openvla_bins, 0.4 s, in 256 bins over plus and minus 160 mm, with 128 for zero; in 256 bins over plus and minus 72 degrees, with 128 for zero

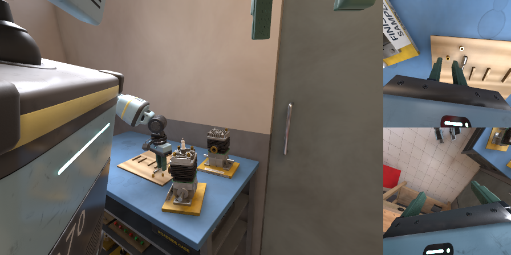R 94 -104 172, 4 95 30, -14 -29 95, 110. L -138 183 871, 4 95 30, -71 -19 68, 25. Base. Camera 489, -4 -95 -30

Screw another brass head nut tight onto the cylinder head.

128 128 128 128 128 128 255 129 149 137 128 129 128 58 128 128 128
